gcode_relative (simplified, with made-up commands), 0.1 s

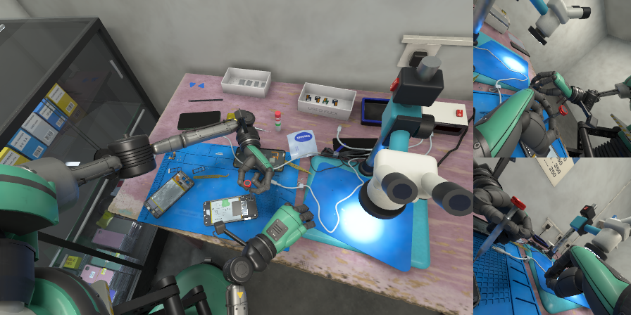R 514 85 49, 61 10 -79, 76 24 61, 0, tips 14 40 124, 21 48 125, 4 50 125, -12 51 122, -28 53 109. L 428 187 84, -81 -57 -15, -58 81 2, 0, tips 18 -37 106, 19 -54 107, 6 -46 62, -10 -43 56, -22 -42 51. Camera 362 -77 694, 13 52 -84, 88 -45 -15

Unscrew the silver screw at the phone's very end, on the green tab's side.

T1 G91 G1 X0.0 Y0.0 Z0.0 A0.0 B0.0 C0.0 S0.2
T2 G91 G1 X0.9 Y0.2 Z-0.3 A-0.1 B-0.5 C0.0 S0.6
